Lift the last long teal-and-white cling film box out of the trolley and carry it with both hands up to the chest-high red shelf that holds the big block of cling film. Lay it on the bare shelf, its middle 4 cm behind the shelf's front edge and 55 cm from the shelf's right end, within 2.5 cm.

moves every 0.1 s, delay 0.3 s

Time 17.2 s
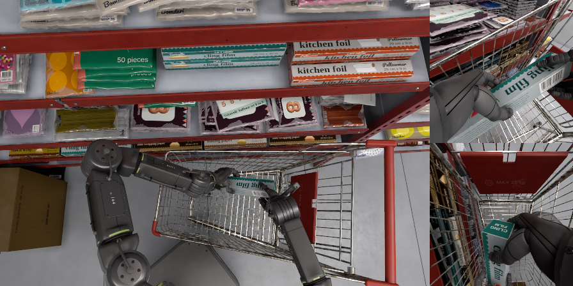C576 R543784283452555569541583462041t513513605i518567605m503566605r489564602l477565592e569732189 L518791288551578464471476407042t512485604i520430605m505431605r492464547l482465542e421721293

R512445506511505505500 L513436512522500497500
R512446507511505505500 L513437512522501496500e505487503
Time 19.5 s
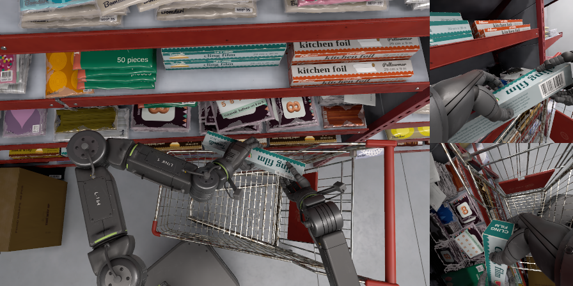C576 R552730290457527586526595483041t512513605i518566605m504566605r490565602l477565592e577710184 L528732299557582508467531411045t513487605i520429606m505430605r492464547l482465542e421702294

R499477498t507527493i498488498e498477502 L500476498e502477501
R499474498e499474502 L500472498e502474501
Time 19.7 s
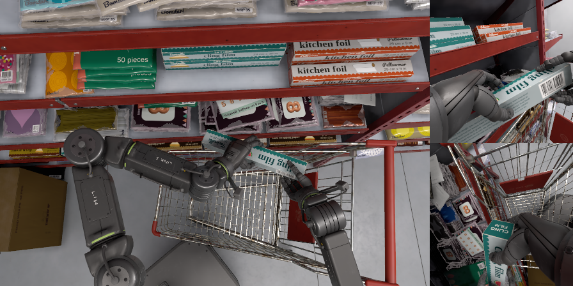C576 R552725290457527586526595483041t512513605i518566605m504566605r490565602l477565592e577703184 L528727299557582508467531411045t513487605i520429606m505430605r492464547l482465542e421695294

R499476498e499477502 L500475498e501477500
R500478499e498479502 L500478498e502479501
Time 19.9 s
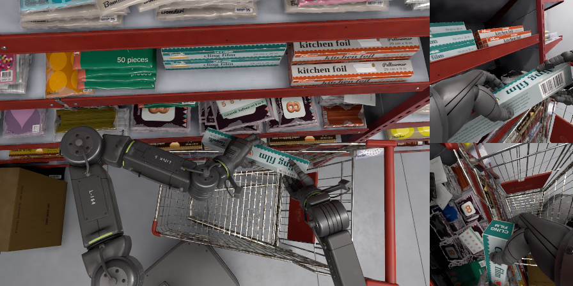C576 R552721290457527586526595483041t512513605i518566605m504566605r490565602l477565592e577699184 L528723299557582508467531411045t513487605i520429606m505430605r492464547l482465542e421691294

R500478499e498478502 L500478499e502479501
R499476499e498476502 L500475499e502477501
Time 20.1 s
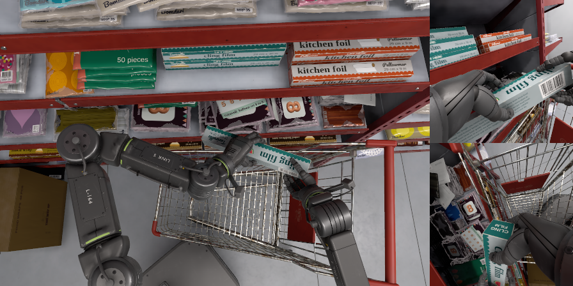C576 R552717290457527586526595483041t512513605i517566605m504566605r489565602l477565592e577697184 L528719299557582508467531411045t513487605i520428606m505430605r492464547l482465542e421689294

R499475498e499475502 L500474498e502475501
R499476498e499477502 L500475498e502477501
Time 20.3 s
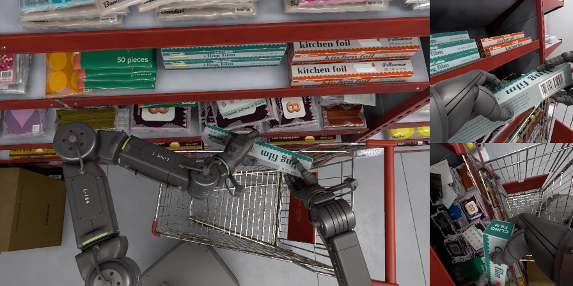C576 R552712290457527586526595483041t512513605i517566605m504566605r489565602l477565592e577691184 L528714299557582508467531411045t513487605i520428606m505430605r492464547l482465542e421683294

R500479498e499480502 L500479498e501481500
R500481499e498481502 L500480498e502482500
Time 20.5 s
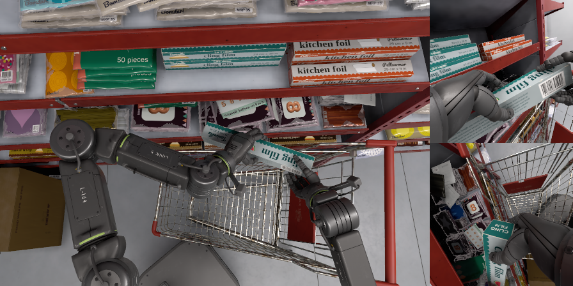C576 R552708290457527586526595483041t513513605i517566605m504566605r489565602l477565592e577687184 L528710299557582508467531411045t513487605i520428606m505430605r492464547l482465542e421678294

R499477499e498478502 L500477498e502479500
R499475499e498475502 L500475498e502476501
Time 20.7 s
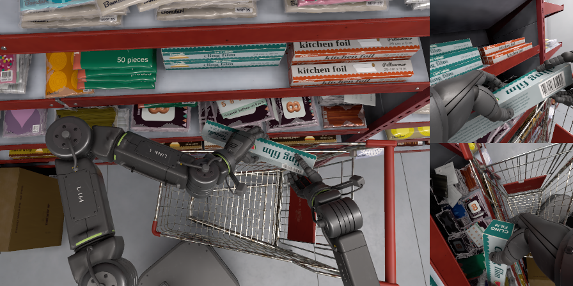C576 R552704290457527586526595483041t513513605i517566605m504566605r489565602l477565592e577683184 L528706299557582508467531411045t513487605i520428606m505430605r492464547l482465542e421675294

R499474498e499474502 L500473498e501475500
R499477498e499476502 L500476498e502476501
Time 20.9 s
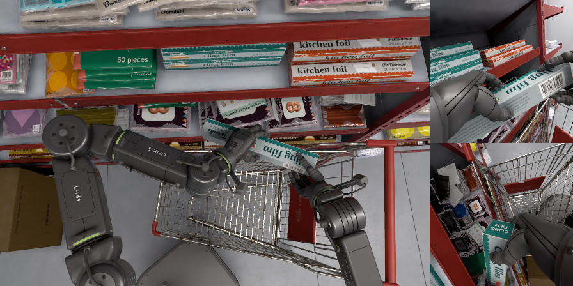C576 R552702290457527586526595483041t513513605i517566605m504566605r489565602l477565592e577681184 L528704299557582508467531411045t513487605i520428606m505430605r492464547l482465542e421673294

R499482498e499480501 L500481498e501480500
R500488499e498486502 L500488498t500490499m501504499e502485501
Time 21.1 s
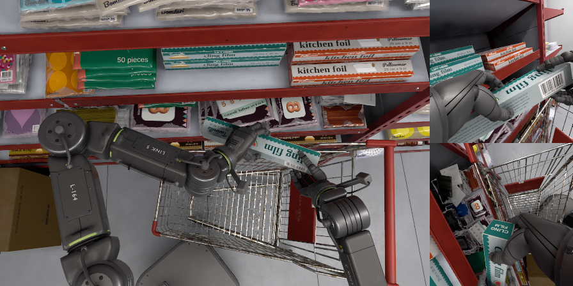C576 R552696290457528586526595483041t513513605i517566605m504566605r489565602l477565592e577675184 L528698299557582508467531411045t513487605i520428606m505430605r492464547l482465542e421666294

hold
hold
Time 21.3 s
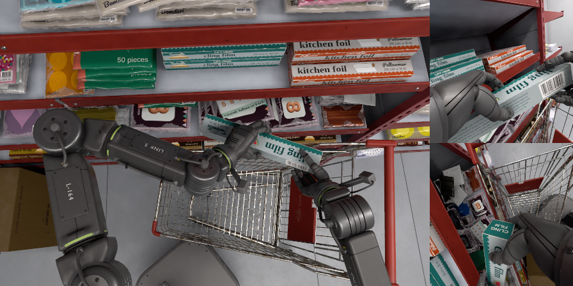C576 R552692290457527586526595483041t513513605i517566605m504566605r489565602l477565592e577671184 L528694299557582508467531411045t513487605i520428606m505430605r492464547l482465542e421662294

hold
hold
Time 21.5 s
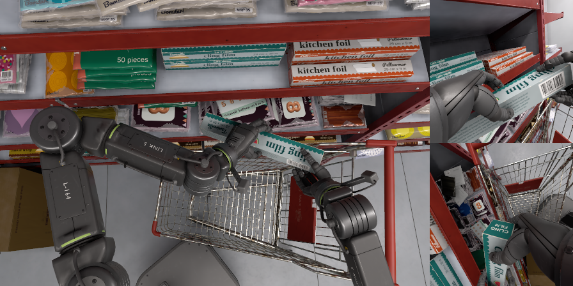C576 R552691290457527586526595483041t513513605i517566605m504566605r489565602l477565592e577669183 L528693299557582508467531411045t513487605i520428606m505430605r492464547l482465542e421660294

R497496499500501500500t507526494 L498496499t500488498i500508499m500506499l500500501
R495494500t507525494m500496498 L496493500502500499500t501481496i499511499m500510498
R489487503501501499500t507524495i499489499r500497499 L490487503503500498500t501477495i499513499m500512498
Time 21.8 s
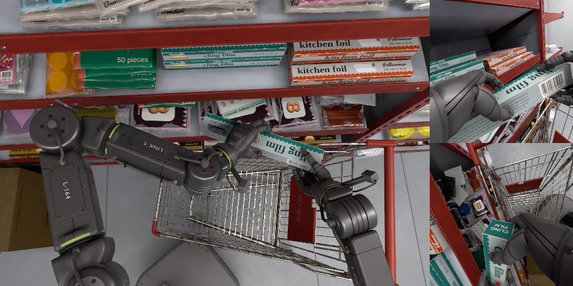C576 R552691290457528586526595483041t513513605i517566605m504566605r489565602l477565592e577669184 L528693299557582508467531411045t513487605i520428606m505430605r492464547l482465542e421660294

R483480507503500498500 L483481506504499496500
R476473510504500496500 L477475510505499495500m500511497
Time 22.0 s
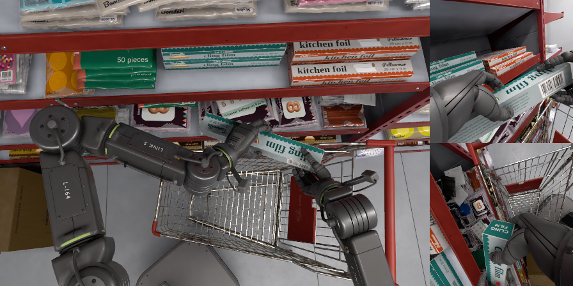C576 R552691290457527586526595483041t513513605i517566605m504566605r489565602l477565592e577669184 L527693299557582508467531411045t513486604i520428605m505430605r492464547l481465543e421660294

R472469512504500495500i500490499r500497500 L473471511506499494500t501477495i500513499
R470466513504500495500 L471469512506499494500
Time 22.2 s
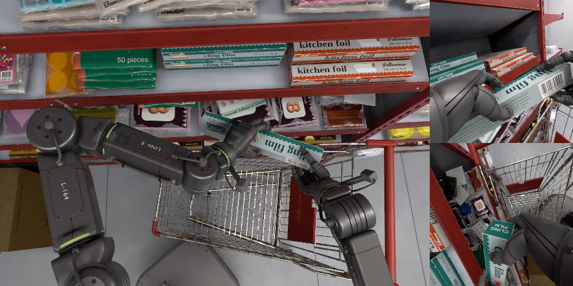C576 R551690291458527586527595483041t513512605i517566605m504566604r489565602l477565592e576668184 L526692300558581508467532411044t513486604i519428605m505430605r491464547l481465543e419660293

R470466513505500495500 L471469513506499494500
R473469515505500496500t507524495m500497500 L474472515506500495500
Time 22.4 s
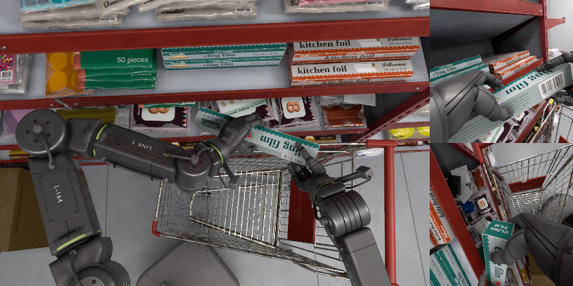C576 R546684293458525587530595487041t513512605i517566605m504566604r489565602l477565592e574664188 L522686303561579511469536412043t513486604i519429605m505431605r491464547l481465543e411659290

R476475518504500496500e480479520 L477476518505500495500
R483484524e477474521 L483485523504499496500
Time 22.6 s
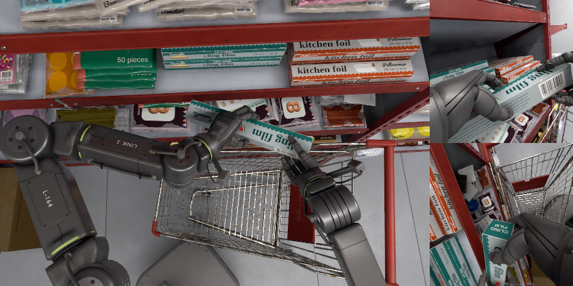C576 R541678296459524588533594490041t513512605i518566605m504566604r489565602l477565592e572661191 L516681305563576514471540413043t513486604i519429605m505431605r491464547l481465543e405658286

R488493529501501499500e474473521 L489493528
R493500533e469476523 L494500532502500499500
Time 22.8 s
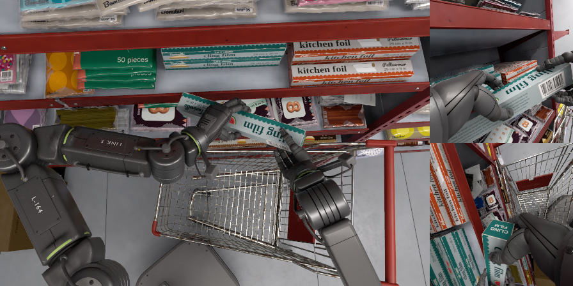C576 R536672299459522588536593493041t513512605i518566605m504566604r489566602l477565592e569657195 L512676308565574516472543414043t512486604i520429605m505431605r491464547l481465543e400658282

R496504533500501500500e466482524 L497504533
R498506528e468490521 L499507528
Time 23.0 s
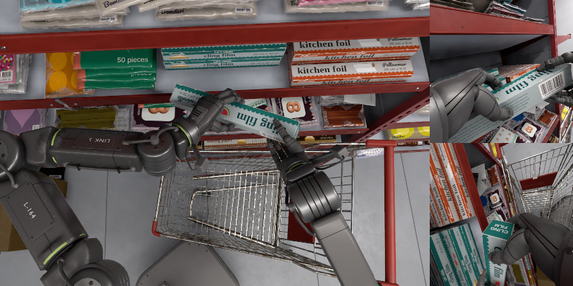C576 R533670304459522588537593494041t513512605i518566605m504566604r489565602l477565592e565652198 L509674313567572518474545415043t512486604i520429605m505431605r491464547l481465543e397657280

R499508520e474499517 L500509520
R499510512e481503511 L500510511
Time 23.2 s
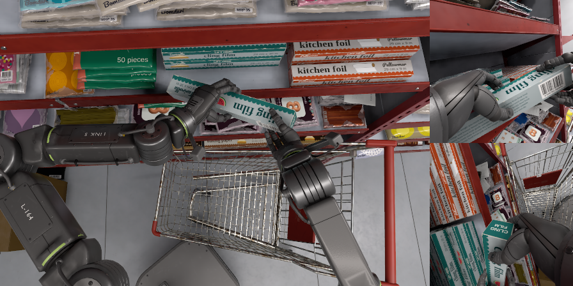C576 R532670310459522589538593495041t513512605i518566605m504566604r489565602l477565592e559649202 L508674319567572518473545415043t512486604i520429605m505431605r491464547l481465543e397658280

R499512505e487507510 L500511505
R500513502 L500512501
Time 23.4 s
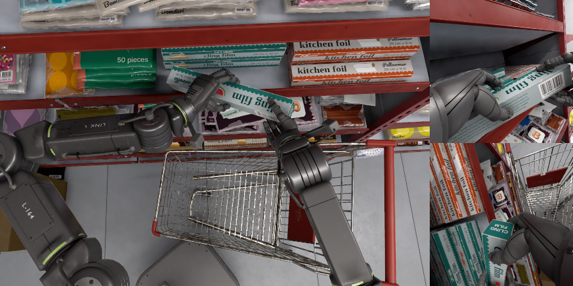C576 R532672315459522589538592495041t513512605i518566605m504566604r489565602l477565592e555648205 L507676325567572517473546415043t512485604i520429605m505431605r491464547l481465543e398658281

R500513501 L501513500
R500511500 L501511500
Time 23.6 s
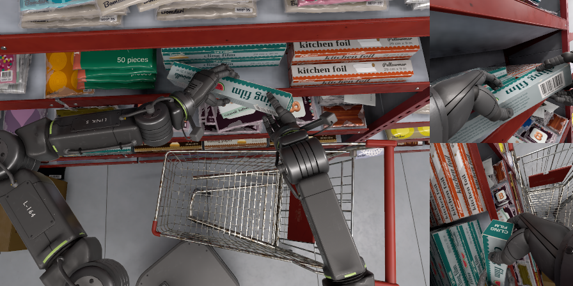C576 R532674318459521589538592495041t513512605i518566605m504566605r489565602l477565592e553649206 L507677327567572518473546415043t513486604i520429605m505431605r491464547l481465543e398658281

R499509500t504518497i499493499m500497499r500497499 L501509500
R499506499t501506500i500498500m500499500r500499500 L500506499
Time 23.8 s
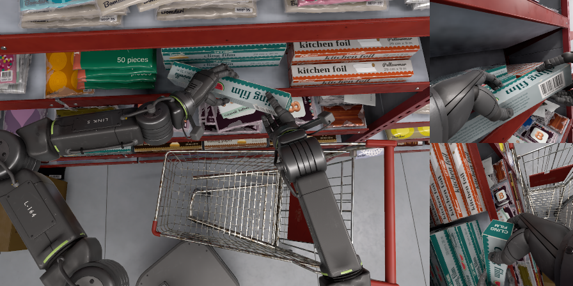C576 R532676318459521589538592495041t514512605i518566605m504566605r489565602l477565592e552650207 L507680328567572518473546415043t513486604i520429605m505431605r491464547l481465543e398658281

R500503498t500499500i500501500m500501500r500501500l500501500
R501500494t500499500i500501500m500502500r500502500l500502500
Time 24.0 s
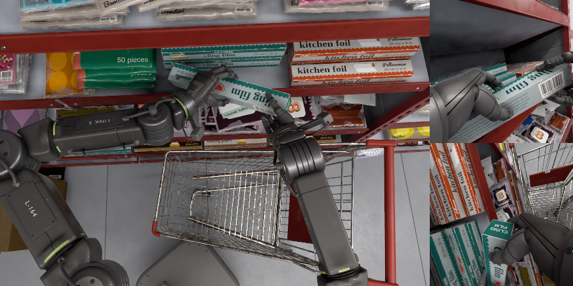C576 R532678319459521589538593495041t514512605i518566605m504566605r489565602l477565592e552652207 L507682328567572518473546415043t513486604i520429605m505431605r491464547l481465543e398658281

R503498490t501499500i500502500m500502500r500502500l500503500 L501501498501499500500
R508497481t501499500i500502500m500503500r500503500l500503500 L502501501501496500500
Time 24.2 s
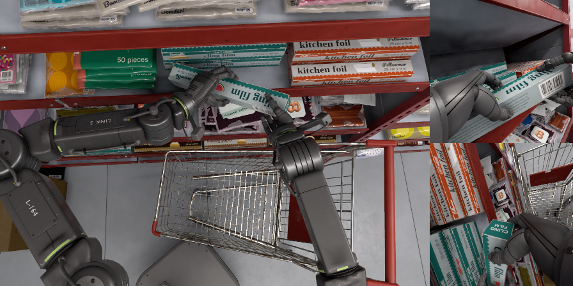C576 R532679319459521589538593495042t513511605i518567605m504566604r489565602l477565592e552652207 L507683328567572518473546415043t513485604i520429605m505431605r491464547l481465543e398658281

R512496472t500494499i500505500m500506500r500506500l500507500 L502501504501494500500
R517495462t500490499i500511500m500512500r500511500l500512498 L502502509501489501500
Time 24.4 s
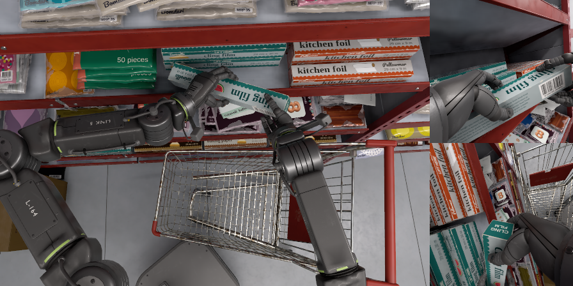C576 R532679318459521589537593495046t513509605i518568605m504567605r489567602l477566592e553652206 L507683328567572518473546415043t512485605i520429605m506431605r491464547l481465543e398658281

R518494456t499487500i499514500m500517500r500514500l500513497 L502503512501486502500t503477495l500500499
R518494451i499512499m500510500l500509497 L502504515501483503500
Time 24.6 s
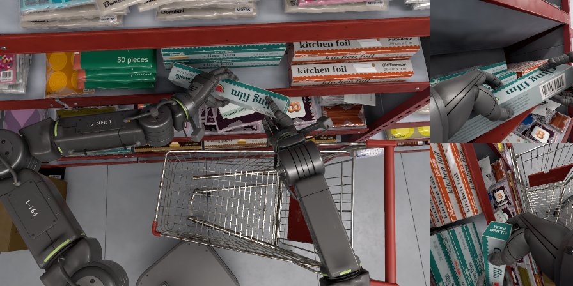C576 R533679315460522589538593494049t514509605i518570605m503570605r489569602l477568592e558651203 L507683329567572520475547415043t512486605i520430605m506431605r491464547l481465543e399658282

R518494450i500503500m500503500 L501505516501482503500
R516495451m500498500 L500505516501481504500
